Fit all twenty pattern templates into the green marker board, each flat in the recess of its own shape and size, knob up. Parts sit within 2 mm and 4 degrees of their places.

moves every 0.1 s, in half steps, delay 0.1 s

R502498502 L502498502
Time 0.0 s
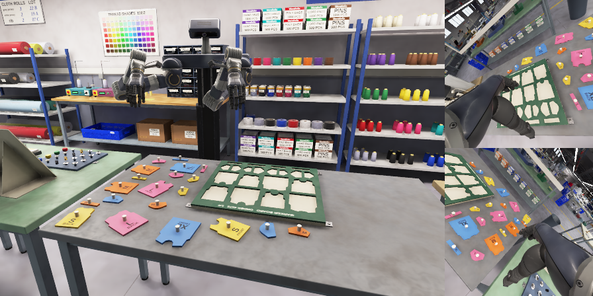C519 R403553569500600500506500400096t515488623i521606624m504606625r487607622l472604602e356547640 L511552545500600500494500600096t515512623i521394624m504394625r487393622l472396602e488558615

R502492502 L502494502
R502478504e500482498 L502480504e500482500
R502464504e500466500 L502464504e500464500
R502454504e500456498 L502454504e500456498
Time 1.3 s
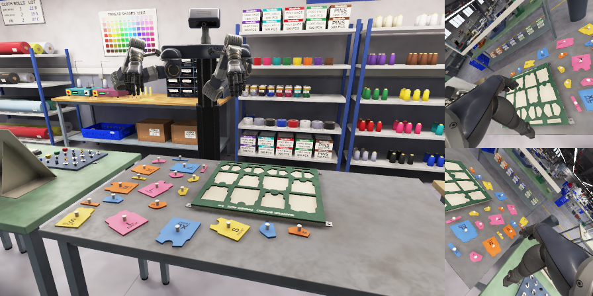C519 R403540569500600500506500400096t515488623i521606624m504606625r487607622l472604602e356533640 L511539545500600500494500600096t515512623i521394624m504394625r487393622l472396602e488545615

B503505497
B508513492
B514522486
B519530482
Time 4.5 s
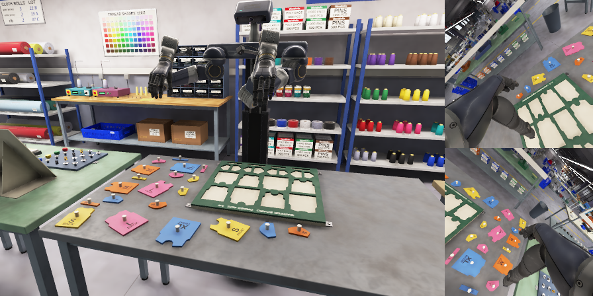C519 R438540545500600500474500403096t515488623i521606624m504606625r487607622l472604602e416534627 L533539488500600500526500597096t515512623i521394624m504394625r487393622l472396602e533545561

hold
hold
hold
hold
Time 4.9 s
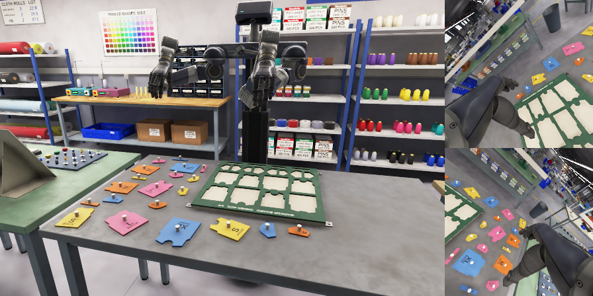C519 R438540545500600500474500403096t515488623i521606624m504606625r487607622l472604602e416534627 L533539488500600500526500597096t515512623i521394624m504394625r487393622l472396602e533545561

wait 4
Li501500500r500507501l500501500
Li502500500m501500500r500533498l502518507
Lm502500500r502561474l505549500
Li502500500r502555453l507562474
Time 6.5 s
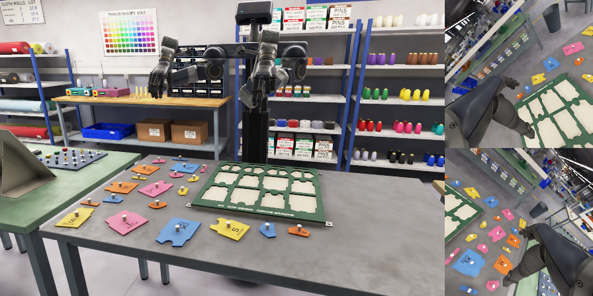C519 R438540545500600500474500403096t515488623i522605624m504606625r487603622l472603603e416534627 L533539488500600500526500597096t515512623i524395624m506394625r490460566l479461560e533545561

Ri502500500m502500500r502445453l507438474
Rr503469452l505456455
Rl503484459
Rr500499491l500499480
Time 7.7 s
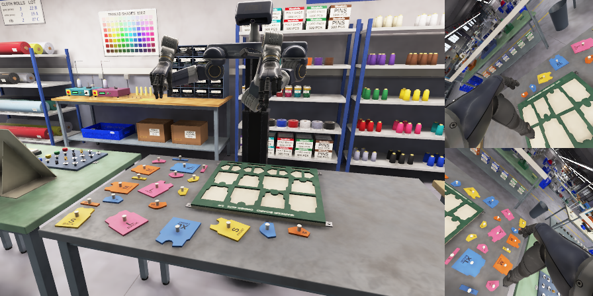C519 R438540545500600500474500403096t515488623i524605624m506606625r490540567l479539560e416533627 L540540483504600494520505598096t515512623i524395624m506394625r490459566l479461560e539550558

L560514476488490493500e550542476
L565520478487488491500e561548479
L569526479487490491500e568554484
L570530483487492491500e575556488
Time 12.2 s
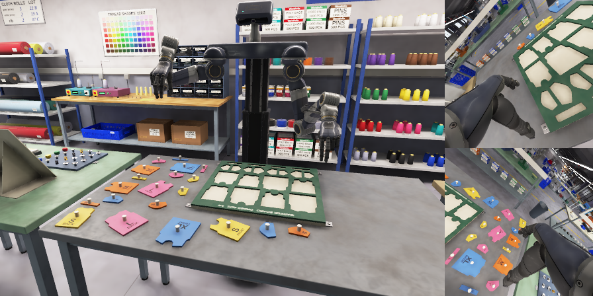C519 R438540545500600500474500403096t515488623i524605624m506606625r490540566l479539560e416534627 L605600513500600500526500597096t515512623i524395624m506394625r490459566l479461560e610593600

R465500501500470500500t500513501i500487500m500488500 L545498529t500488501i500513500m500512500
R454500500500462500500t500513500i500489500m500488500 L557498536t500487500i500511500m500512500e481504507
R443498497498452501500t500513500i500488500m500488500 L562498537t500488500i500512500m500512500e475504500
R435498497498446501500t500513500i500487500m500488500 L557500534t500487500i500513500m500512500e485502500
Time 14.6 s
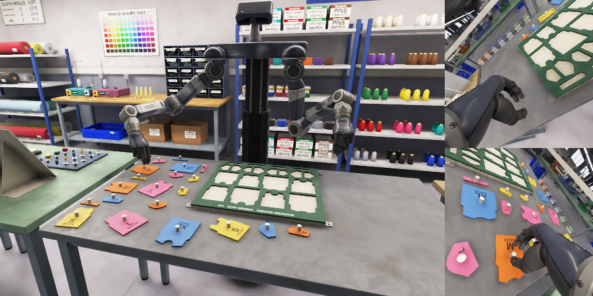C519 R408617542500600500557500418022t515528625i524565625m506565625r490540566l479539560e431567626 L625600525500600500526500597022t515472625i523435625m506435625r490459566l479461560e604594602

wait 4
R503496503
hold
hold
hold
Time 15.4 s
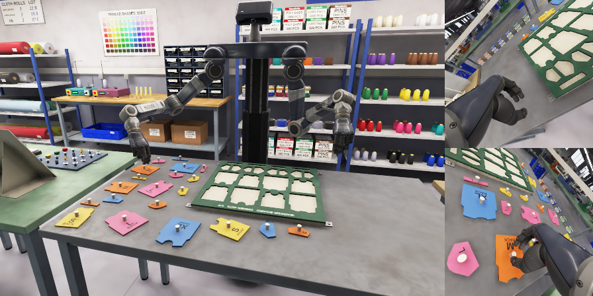C519 R408617543500600500557500418022t515528625i524565625m506565625r490540566l479539560e431567626 L625600525500600500526500597022t515472625i523435625m506435625r490459566l479461560e604594602

R500516500
R498532499
R498530501499500502500
R499520502t500505500i500497500m500496500
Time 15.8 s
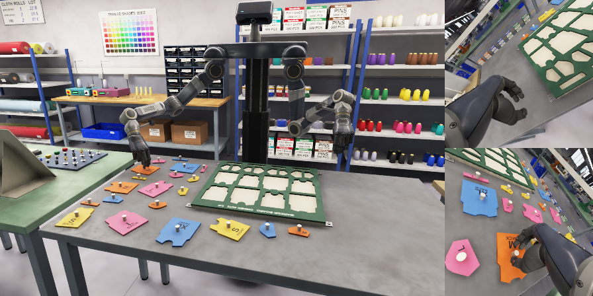C519 R407622542500600500557500418022t515528625i524565625m506565625r490540566l479539560e432568625 L625600525500600500526500597022t515472625i523435625m506435625r490459566l479461560e604594602

R501510502t500506500i500496500
Rt500506500i500496500m500496500
R502498501t500505500i500496500m500496500
Rt500505500i500496500m500496500
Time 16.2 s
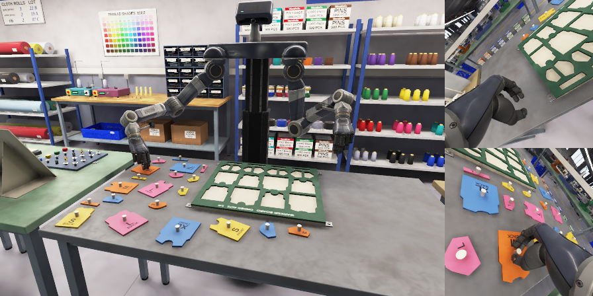C519 R407624542499600500557500418012t515534625i524561625m506561625r490540566l479539560e433568625 L625600525500600500526500597022t515472625i523435625m506435625r490459566l479461560e604594602

Rt500505500i500496500m500495500
Rt500501500i500495500m500498500
Ri500495500m500501500
Rt500500499i500495500
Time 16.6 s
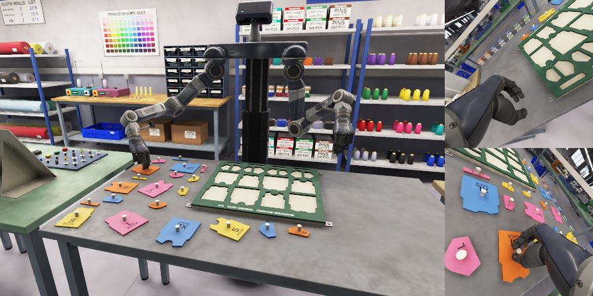C519 R407624542499600500557500418006t515536625i524556625m506559626r490540566l479539560e433569625 L625600525500600500526500597022t515472625i523435625m506435625r490459566l479461560e604594602

Rt500503499i500498500m500499499
Rt500508498i499499499m500496499r500500499l500500499
Rt500507498r500500497l500500497
R501494502
R502478501t500505499r500500497
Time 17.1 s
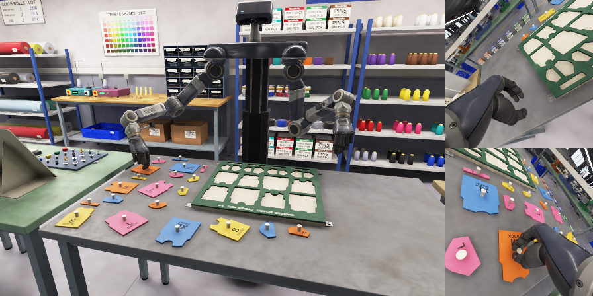C519 R407624542499600500557500418004t515538624i523554625m506559626r490540565l478539559e433569625 L625600525500600500526500597022t515472625i523435625m506435625r490459566l479461560e604594602

R506458498500502500500i500498499r500501498l501501498e489488507
R520442488500510500500t500504499m500496498r500501498e491490511
R537438476499516498500e498498509
R561456459499526498500t500505498r500501498l500500499e509512504 L502500501
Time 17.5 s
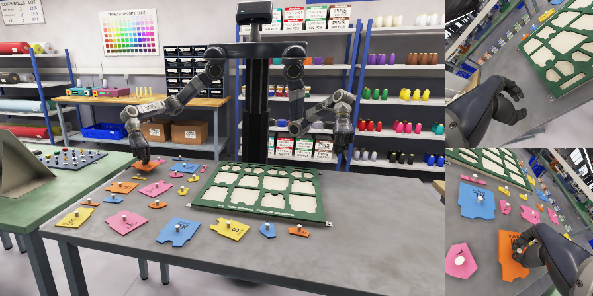C519 R409616541499600500554500416003t515538625i524554625m506559626r490541562l479540556e431567627 L624600525500600500526500597022t515472625i523435625m506435625r490459566l479461560e604594602

R580480445502536499500t500506498m500496498l500500499
R589494437500542500500t500507498m500495498r500501498l500500498
R590496436500542500500
R592498436500542500500r500501498
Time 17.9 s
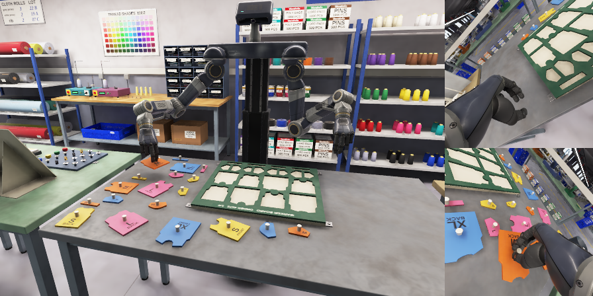C519 R425610529500600501532501405003t515538624i524553625m506559626r490541560l479540554e435571626 L625600525500600500526500597022t515472625i523435625m506435625r490459566l479461560e604594602

R590498436500542500500
R591498438499542498500e521510449
R591498438498542499500e523504438
R589500437498542501500e528502428
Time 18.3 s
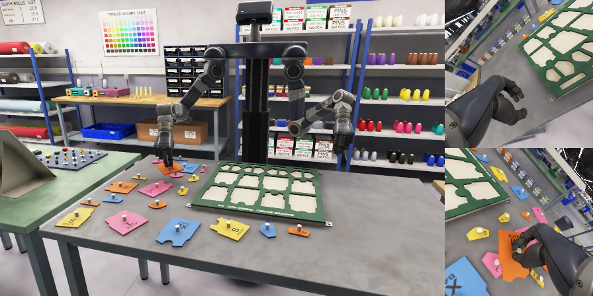C519 R445610515501600501500501400003t515538624i524554625m506559626r490542558l479540553e440575616 L625600525500600500526500597022t515472625i523435625m506435625r490459566l479461560e604594602

R589500437500542500500e536496418
R589498437499544498500e540488410
R589498439499544498500e547480406
R589498439498542501500e559474403
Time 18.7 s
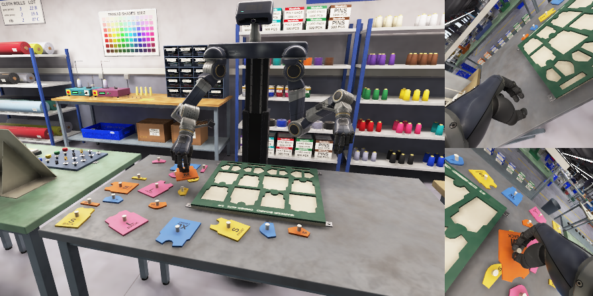C519 R465610500501600501468501405003t515538624i524554625m506559626r490542558l479540553e448574598 L625600525500600500526500597022t515472625i523435625m506435625r490459566l479461560e604594602

R587498437498540501500e570466405
R580498443500538500500e574462412
R572498452499534498500e573462426
R558502462498526499500e568466444
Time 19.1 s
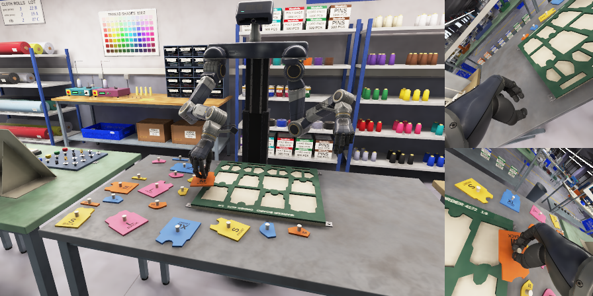C519 R484611486502600501441502420003t515538624i524554625m506559626r490542558l479540553e462567578 L625600525500600500526500597022t515472625i523435625m506435625r490459566l479461560e604594602

R544506472498520501500
R527512484498512501500
R513514494498506501500
R502512499
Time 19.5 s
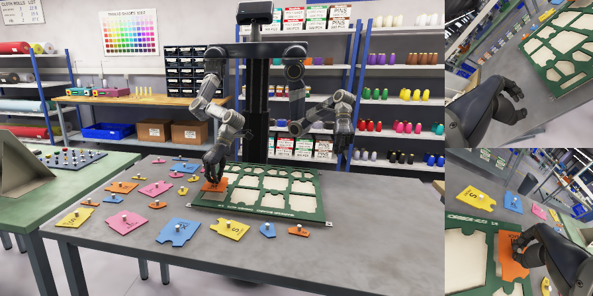C519 R494612479502600500429501430003t515538624i524554625m506559626r490542558l479540553e475561568 L625600525500600500526500597022t515472625i523435625m506435625r490459566l479461560e604594602

hold
R499502502
hold
hold
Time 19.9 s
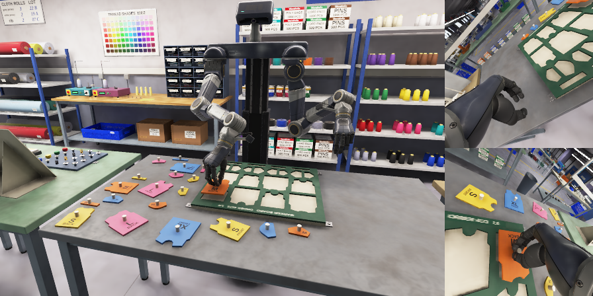C519 R495614478502600499428501431003t515538624i524554625m506559626r490542558l479540553e477561568 L625600525500600500526500597022t515472625i523435625m506435625r490459566l479461560e604594602

hold
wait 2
R497498505
hold
hold
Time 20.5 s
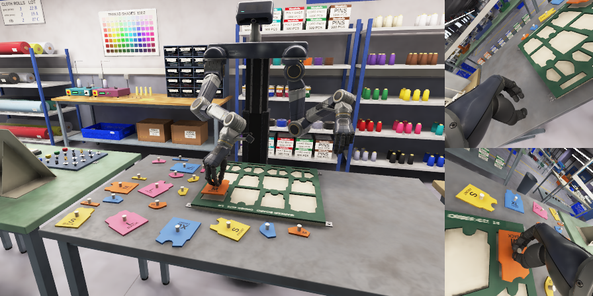C519 R495614479502600499428501431003t515538624i524554625m506559626r490542558l479540553e476561568 L625600525500600500526500597022t515472625i523435625m506435625r490459566l479461560e604594602

hold
R498508499502498499500
R495518497504496499500
R498518499504496499500
R501514502
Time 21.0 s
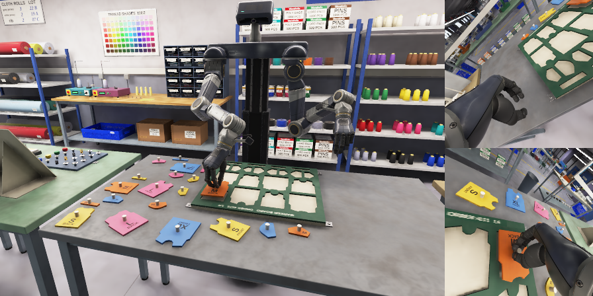C519 R494617478502600501429502430003t515538624i524554625m506559626r490542558l479540553e477561568 L625600525500600500526500597022t515472625i523435625m506435625r490459566l479461560e604594602

R499508502
R497504503
R494500500
R491500498
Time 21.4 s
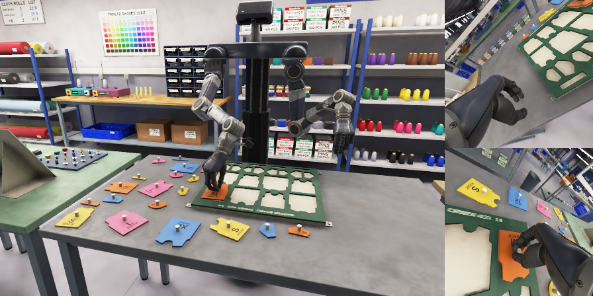C519 R494619478502600502430503429003t515538624i524554625m506559626r490542558l479540553e478561568 L625600525500600500526500597022t515472625i523435625m506435625r490459566l479461560e604594602

R494502500497500503500
R499504502496500507500
R502504506498500507500i500500501
R502502506499500504500t500506498m500496498
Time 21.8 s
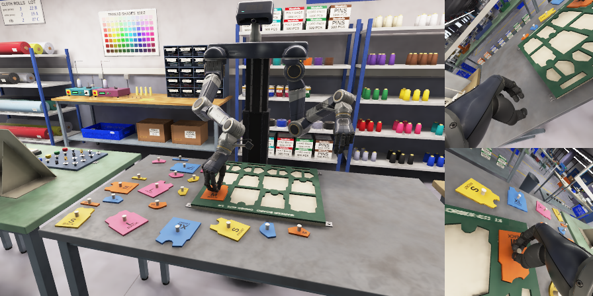C519 R494620477499600500430499429003t515538625i524553625m506558626r490542558l479540553e479561568 L625600525500600500526500597022t515472625i523435625m506435625r490459566l479461560e604594602

R501502504499500502500t500502500i500499500m500499500
Rt500499500i500500499m500501500
Rt500497500i500502499m500502500
Rt500496500i500504500m500503500
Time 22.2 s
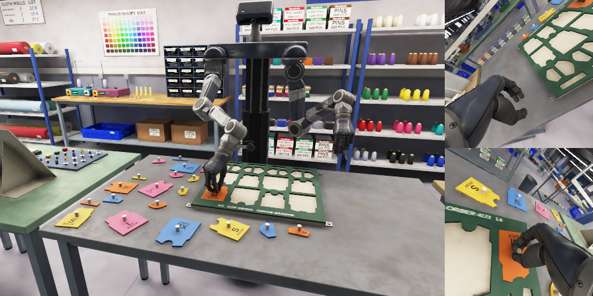C519 R494621478497600500430498429004t515537625i524554625m507559626r490542558l479540553e479561568 L625600525500600500526500597022t515472625i523435625m506435625r490459566l479461560e604594602

Rt500495500i500505500m500504500
Rt500493500i500509501m500506500r500498503l500499502
Rm500503499r500498504l501498503
Rr500499503
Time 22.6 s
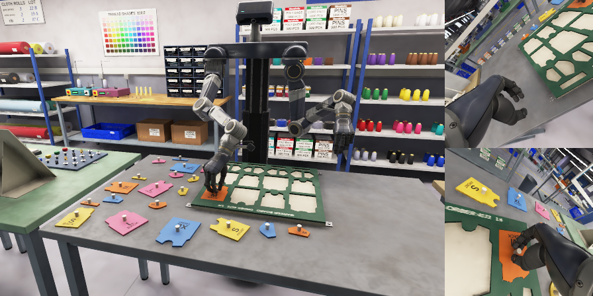C519 R494621478497600500430498429015t515532625i524560625m507564626r490542559l479540554e479561568 L625600525500600500526500597022t515472625i523435625m506435625r490459566l479461560e604594602

Ri500502500r500500502l501499502
Rr500500502l500500502
hold
Rr499500502
Rr499500502l500500501
Rr500500502l500500501
R499494504t500496500i500504500m500504501r500500502l500500501
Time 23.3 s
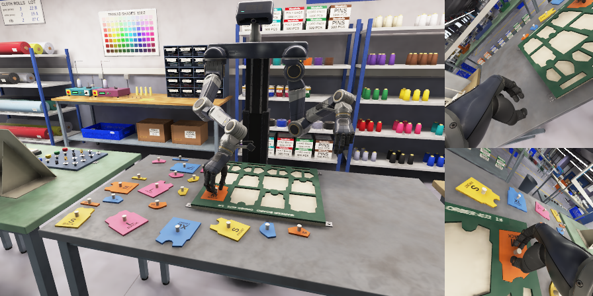C519 R494621478497600500430498429022t515528625i524565625m507565625r490540564l479538558e479561568 L625600525500600500526500597022t515472625i523435625m506435625r490459566l479461560e604594602

R497478505
R491460505m500503500
R469452508500492500500
R445456517499484498500
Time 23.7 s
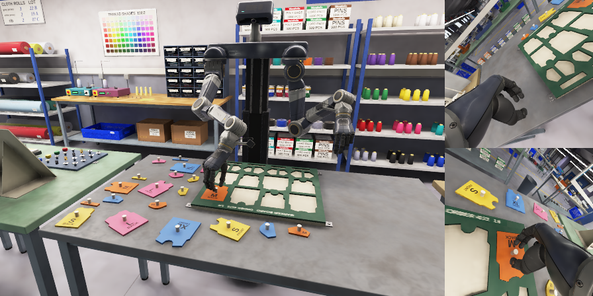C519 R493616478497600500430498429029t515525625i524569625m507569626r490540566l478538559e477561568 L625600525500600500526500597022t515472625i523435625m506435625r490459566l479461560e604594602

R416474525501476496500e418518541
R398490528501472496500t500504500i500496500m500497500e415520552
R402500527501472498500t500506499i499498500m500498500r500500499l500501500e430518554
R416506525501476498500t500503500i500497500m500497500r500499500
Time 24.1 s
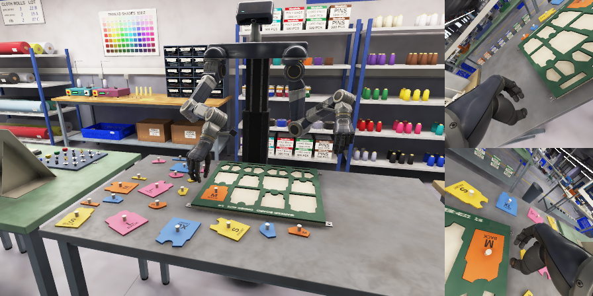C519 R476610482499600500443499418028t515525625i524568626m507568625r490540566l478538559e460565577 L625600525500600500526500597022t515472625i523435625m506435625r490459566l479461560e604594602

R435516520499482498500t500504499r500500499
R454526514499486498500t500499500r500500501
R473526509500492500500
R487524506
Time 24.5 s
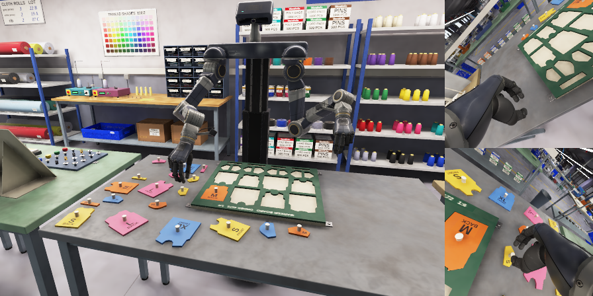C519 R461614486501600500456500410021t515530624i524565625m507565625r490540566l478539559e452569586 L625600525500600500526500597022t515472625i523435625m506435625r490459566l479461560e604594602

R495514503500498500500
R499506502
hold
hold
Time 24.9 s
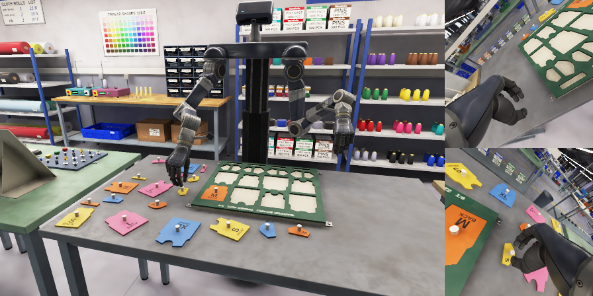C519 R460617487501600500458500409022t515528624i524565625m507565625r490540566l478539559e452570588 L625600525500600500526500597022t515472625i523435625m506435625r490459566l479461560e604594602

hold
hold
R501498502
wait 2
R502514499
R504530499
R504530501501502502500
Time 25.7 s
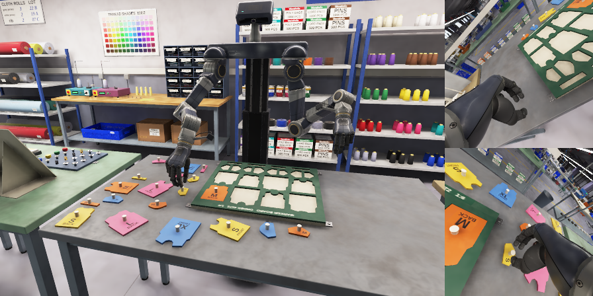C519 R460619486501600500458500409022t515528624i524565625m507565625r490540567l478539559e453570588 L625600525500600500526500597022t515472625i523435625m506435625r490459566l479461560e604594602

R502522501t500504500i500495500m500496500
R501510502m500495500
Rt500504500i500494500m500495500
Rt500504500i500494500m500495500
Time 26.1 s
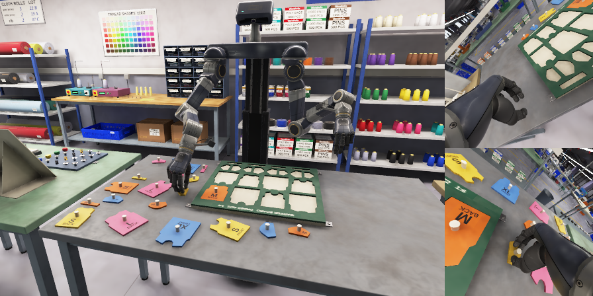C519 R460624486500600501457500410016t515531624i524562626m507562625r490540567l478539559e454571587 L625600525500600500526500597022t515472625i523435625m506435625r490459566l479461560e604594602

Rt500504500i500494500m500495500
Rt500504500i500494500m500495500
Rt500504500i500494500m500495500
Rt500503499i499498499m500499499r500500499
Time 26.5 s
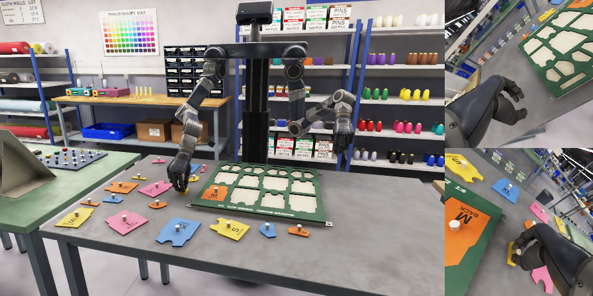C519 R460624486500600501457500410007t515534624i524555626m507557626r490540567l478539559e454571587 L625600525500600500526500597022t515472625i523435625m506435625r490459566l479461560e604594602

Rt500506498i499498498m499498498r500500497l501500498
hold
R501496502i500498500m500495499r500500497l501500497
R501478504r500500497
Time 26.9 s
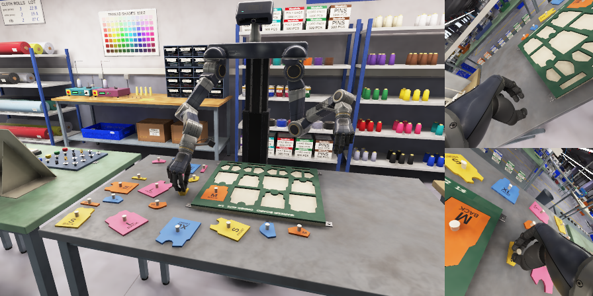C519 R460624486500600501457500410004t515536624i524553625m506557625r490540564l479539558e454571587 L625600525500600500526500597022t515472625i523435625m506435625r490459566l479461560e604594602

R506456507l500501498e487490499
R522442519i499498499r500501498e486492502
R544440532500502500500e495500505
R574458551501504502500e509514510
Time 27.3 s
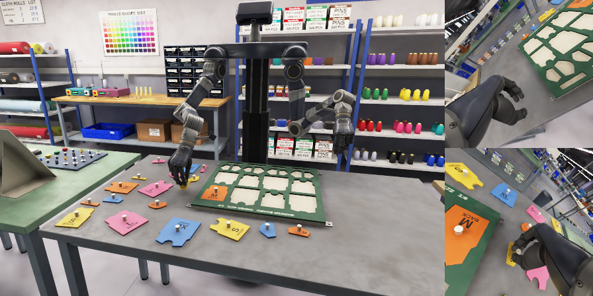C519 R463616488500600500457500410004t516536624i524552626m507556626r490540561l479540555e452570588 L625600525500600500526500597022t515472625i523435625m506435625r490459566l479461560e604594602

R596482565501506504500t500506499m499495498r500501499l500500499e522524513
R606496571503506503500t500507498m499495497r500501498e530528511
R607500573503506503500l500500499e534524503
R607500573503508503500l500500499
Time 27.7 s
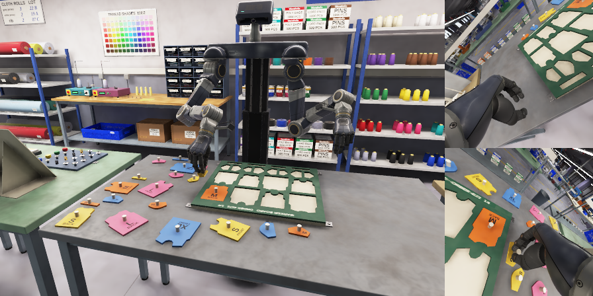C519 R482610500498600500453499412003t516536624i523552625m506556626r490541560l478541554e456575591 L625600525500600500526500597022t515472625i523435625m506435625r490459566l479461560e604594602

R607500573503508503500t499507498r500500499
R607500573503506503500
R605500573503506503500
R594500566501506504500e548502479
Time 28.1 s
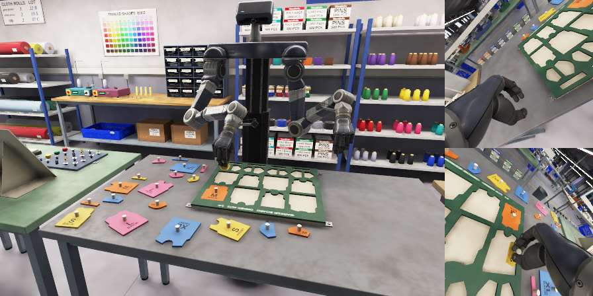C519 R505610516495600502449499414003t515536624i524552625m506556625r490542559l478541553e465579590 L625600525500600500526500597022t515472625i523435625m506435625r490459566l479461560e604594602

R582502557501504504500e544498478
R566506546502504501500
R552510538
R532514525
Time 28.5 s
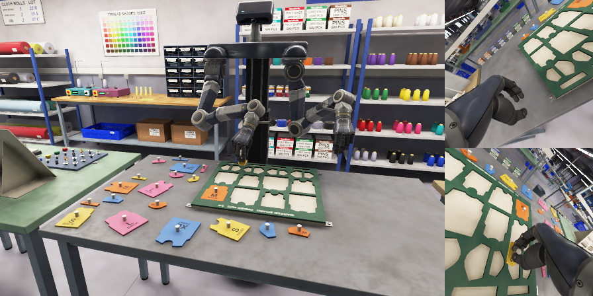C519 R524611529493600503445498416003t515536624i524552625m506556625r490542559l478541553e476580586 L625600525500600500526500597022t515472625i523435625m506435625r490459566l479461560e604594602

R516516514t499505499i500499500
R506512507r500500501
R501506504500500500500l501500501
R499502502
